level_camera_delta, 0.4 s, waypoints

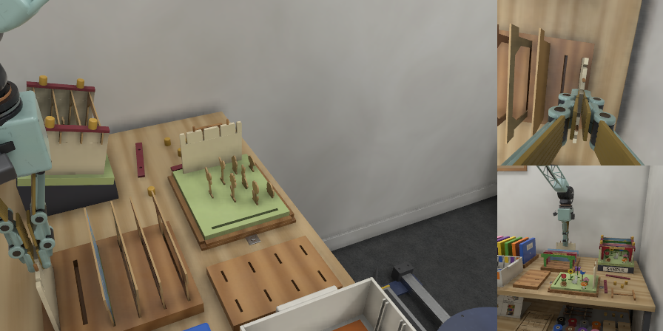R -313 508 470, 0 100 0, -92 0 -40, 5. Base. Camera 639, 0 59 81, 100 -1 0

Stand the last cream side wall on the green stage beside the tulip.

R507430504500488500495 B500500500
